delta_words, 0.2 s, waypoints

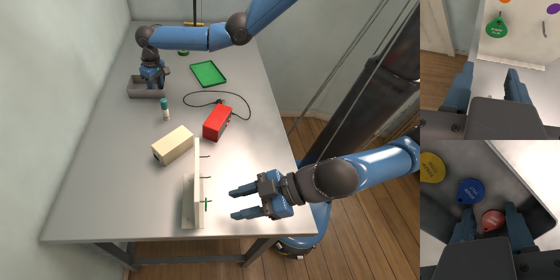R -205 596 735, 0 100 0, 54 0 84, 40. L 82 501 197, -79 61 -1, -3 -2 100, 43. Base. Camera 615, 3 79 62, 100 -4 0

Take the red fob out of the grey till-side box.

R right 1 down 4 near 1 L right 0 B500500500
